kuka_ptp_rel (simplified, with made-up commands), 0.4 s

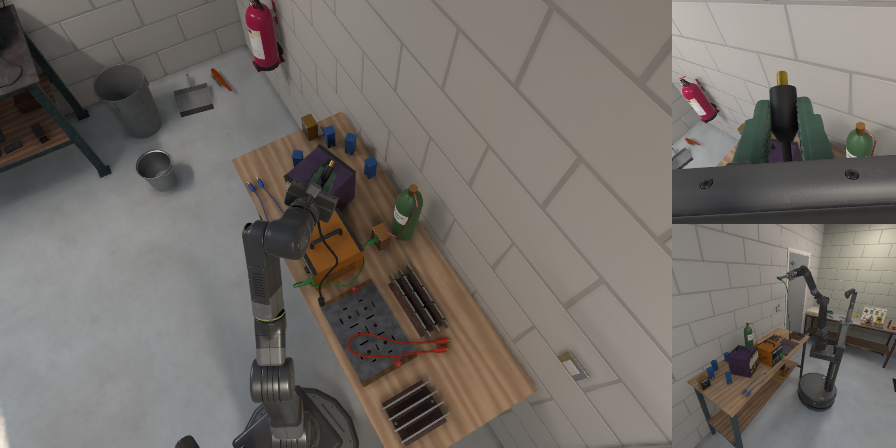R joints -50 19 18 -22 72 23, 507 322 835, 84 46 -30, 43 -89 -15, 20. Torso joints 490. Base. Camera 142 -162 1793, 28 35 -90, 76 -65 -2

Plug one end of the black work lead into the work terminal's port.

PTP_REL {A1 0.06, A2 -0.16, A3 0.43, A4 0.06, A5 -0.41, A6 0.10}
GRIP(0.1)
SET_base({forward 8.6, left 41.0, turn_left 0.00})
